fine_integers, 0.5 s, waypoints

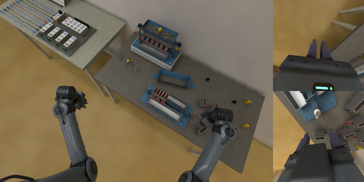R 391 -388 151, 0 0 -100, 75 -66 0, 68. L 361 370 206, 0 0 -100, 100 0 0, 17. Base. Camera 215 9 966, 36 6 -93, 16 -99 0
39051,-38750,15098,-28554,-12984,-6,6775,36063,36990,20588,22237,22188,-66,1710,0,0,0

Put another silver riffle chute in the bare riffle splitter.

34321,-43610,11016,-29039,-12007,-22,6775,36061,37002,20591,22243,22193,-58,1710,-2,-4,2
